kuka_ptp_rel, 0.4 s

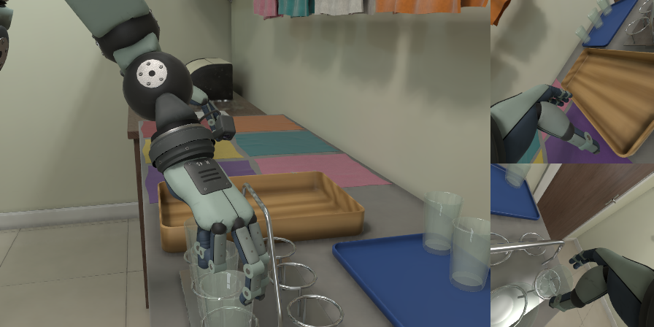R joints 137 0 30 114 57 -8 58, 487 -197 102, 0 -1 -100, 57 -82 1, 66, tips 12 0 104, 20 79 105, 6 78 105, -8 34 55. L joints 160 2 -10 138 -8 14 -9, 433 238 137, 0 0 -100, -100 0 0, 81, tips 13 10 103, 18 -89 104, 3 -89 105, -11 -90 102. Torso joints 674. Base. Camera 479 -606 342, 6 95 -29, 100 -6 0

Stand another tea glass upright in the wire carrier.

R: PTP_REL {A1 9.85, A2 1.60, A3 1.62, A4 -0.84, A5 1.62, A6 -8.87, A7 -6.54}
R: GRIP(65.9)
L: PTP_REL {A1 -0.06, A2 0.00, A3 0.01, A4 -0.08, A5 0.00, A6 -0.04, A7 0.01}
